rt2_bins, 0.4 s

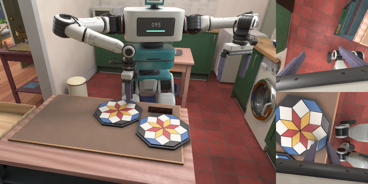R 324 -154 42, 1 0 -100, -97 26 0, 34. L 350 360 166, 0 0 -100, 20 -98 0, 128. Base. Camera 1180 -199 545, -88 9 -48, 10 100 1

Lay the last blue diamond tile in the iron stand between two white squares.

0 131 109 169 127 129 128 113 128 128 128 128 128 128 0 128 128 128
